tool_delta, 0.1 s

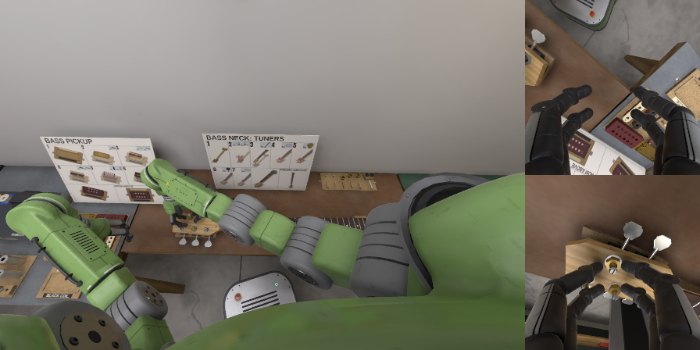R -286 722 261, 9 98 -19, 91 0 41, 24, tips 18 -20 146, 18 20 147, -18 19 146, -18 -20 146. L -490 655 156, 0 100 0, -78 0 -63, 55, tips 19 36 147, 18 -36 147, -18 -36 147, -18 35 147. Base. Head -16 57. Camera 789, 0 84 54, 100 0 0

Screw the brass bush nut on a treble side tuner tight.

R501500507500500500498t501501500i500498500m500499500r500501500 L500500500500500500499i500500500m500500500r500500500 B500500500
